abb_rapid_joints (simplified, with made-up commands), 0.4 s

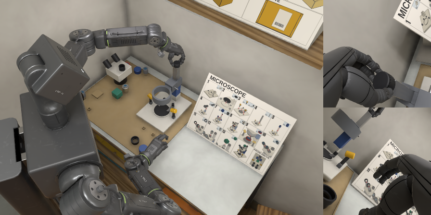R joints 41 8 -113 85 -50 -66 109, 397 143 87, 58 32 -75, 62 42 66, 55, tips 13 6 104, 20 73 105, 5 73 106, -8 34 55, -18 32 50. L joints 46 68 -47 88 66 -54 14, 572 428 273, 1 1 -100, -100 6 -1, 22, tips 19 -23 104, 20 -61 105, 4 -55 105, -8 -36 47, -18 -35 43. Torso joints 855. Base. Camera 149 -554 1278, 21 59 -78, 94 -34 0
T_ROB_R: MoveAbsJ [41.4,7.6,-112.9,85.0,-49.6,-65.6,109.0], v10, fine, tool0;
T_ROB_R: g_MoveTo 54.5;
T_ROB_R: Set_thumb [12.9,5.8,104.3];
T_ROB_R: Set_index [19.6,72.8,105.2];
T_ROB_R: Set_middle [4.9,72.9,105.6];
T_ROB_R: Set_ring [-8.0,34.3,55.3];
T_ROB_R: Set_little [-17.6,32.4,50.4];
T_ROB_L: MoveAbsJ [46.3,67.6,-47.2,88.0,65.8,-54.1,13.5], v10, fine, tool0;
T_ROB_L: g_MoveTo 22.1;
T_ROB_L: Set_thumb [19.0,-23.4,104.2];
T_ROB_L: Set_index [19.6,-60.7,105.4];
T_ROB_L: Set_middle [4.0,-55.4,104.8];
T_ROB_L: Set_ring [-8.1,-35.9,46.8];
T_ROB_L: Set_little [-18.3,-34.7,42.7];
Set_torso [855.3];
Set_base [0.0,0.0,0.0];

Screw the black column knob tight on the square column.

T_ROB_R: g_MoveTo 54.6;
T_ROB_R: Set_thumb [13.0,5.5,104.2];
T_ROB_R: Set_index [19.5,72.6,105.2];
T_ROB_R: Set_middle [4.9,72.8,105.6];
T_ROB_R: Set_little [-17.9,32.9,49.9];
T_ROB_L: MoveAbsJ [46.2,67.6,-47.3,88.6,63.7,-54.7,17.2], v10, fine, tool0;
T_ROB_L: g_MoveTo 7.4;
T_ROB_L: Set_thumb [14.7,-31.7,102.2];
T_ROB_L: Set_index [19.6,-54.3,104.1];
T_ROB_L: Set_middle [4.9,-52.2,104.0];
T_ROB_L: Set_ring [-8.2,-36.1,46.6];
T_ROB_L: Set_little [-18.1,-34.7,42.7];
